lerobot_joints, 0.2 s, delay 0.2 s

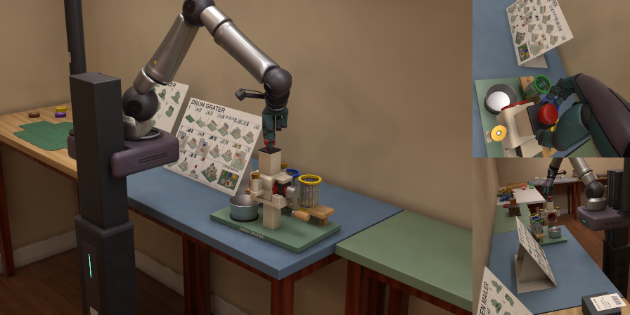R joints 54 34 -29 90 45 89 -143, 263 -370 1179, 3 0 -100, 67 75 2, 53, tips 16 13 124, 24 81 126, 2 80 126, -10 41 59, -22 41 53. Torso joints 848. Base. Camera -1077 -1640 1759, 65 69 -32, 73 -69 0
{"j1.pos": 53.6, "j2.pos": 33.9, "j3.pos": -29.1, "j4.pos": 89.7, "j5.pos": 44.7, "j6.pos": 89.5, "j7.pos": -143.1, "grip.pos": 55, "thumb_x.pos": 15.7, "thumb_y.pos": 12.5, "thumb_z.pos": 124.0, "index_x.pos": 23.7, "index_y.pos": 81.4, "index_z.pos": 125.8, "middle_x.pos": 2.4, "middle_y.pos": 80.2, "middle_z.pos": 125.5, "ring_x.pos": -9.9, "ring_y.pos": 41.2, "ring_z.pos": 58.5, "little_x.pos": -21.8, "little_y.pos": 41.4, "little_z.pos": 53.0, "t1.pos": 848.2, "forward.pos": 0.0, "left.pos": 0.0, "turn_left.pos": 0.0}

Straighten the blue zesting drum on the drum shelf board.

{"j1.pos": 53.6, "j2.pos": 34.0, "j3.pos": -29.1, "j4.pos": 89.7, "j5.pos": 44.8, "j6.pos": 89.5, "j7.pos": -143.1, "grip.pos": 89, "thumb_x.pos": 14.9, "thumb_y.pos": -3.0, "thumb_z.pos": 124.2, "index_x.pos": 23.5, "index_y.pos": 97.9, "index_z.pos": 124.9, "middle_x.pos": 5.2, "middle_y.pos": 97.4, "middle_z.pos": 125.3, "ring_x.pos": -9.9, "ring_y.pos": 40.7, "ring_z.pos": 64.5, "little_x.pos": -20.8, "little_y.pos": 39.2, "little_z.pos": 58.4, "t1.pos": 848.2, "forward.pos": -0.1, "left.pos": -0.1, "turn_left.pos": 0.0}
